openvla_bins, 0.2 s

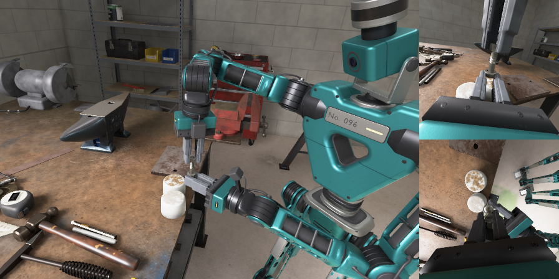R -45 46 657, -9 88 46, 95 -6 31, 20. L -49 109 687, -85 -31 42, 52 -34 78, 17. Camera 518, 6 -88 -46

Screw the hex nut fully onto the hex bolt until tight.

128 128 128 128 128 128 87 128 128 128 128 128 128 0
